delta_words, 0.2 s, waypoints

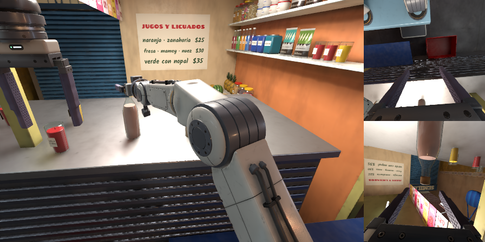R -211 164 689, -51 11 85, -86 -1 -51, 80. L -246 137 298, 0 100 0, -99 0 -10, 80. Camera 416, 0 42 91, 100 0 0

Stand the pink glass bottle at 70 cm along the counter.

R left 11 down 56 away 17 L right 0
